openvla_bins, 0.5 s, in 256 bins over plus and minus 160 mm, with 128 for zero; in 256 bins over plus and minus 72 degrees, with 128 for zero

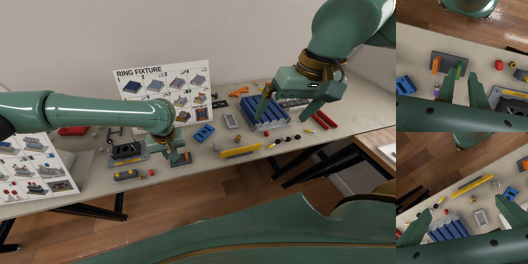R 221 -43 351, 0 61 79, -100 -3 2, 110. L -100 86 492, 0 62 79, -97 20 -15, 22. Base. Camera 550, 0 -61 -80

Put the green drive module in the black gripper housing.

128 128 128 128 128 128 255 126 132 162 128 129 128 51 128 128 128
